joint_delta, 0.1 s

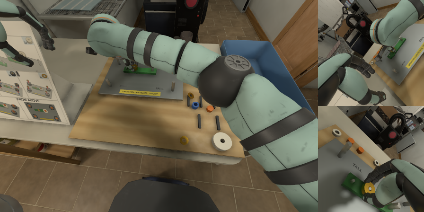R joints 113 -1 -69 48 83 -104 115, 603 182 56, 0 1 -100, 99 -17 0, 18, tips 6 25 103, 19 52 104, 5 58 106. L joints 106 114 -51 131 134 -93 67, 419 300 242, 0 0 -100, -98 17 0, 42, tips 12 -12 104, 17 -66 105, 3 -67 105. Torso joints 125. Base. Head 7 42. Camera 225 16 392, 51 9 -86, 12 -99 -3

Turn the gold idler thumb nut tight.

R499505500506506488509485t507513497i499494498m499492498 L501499501501501498503501t500500500i500501500 B500500500
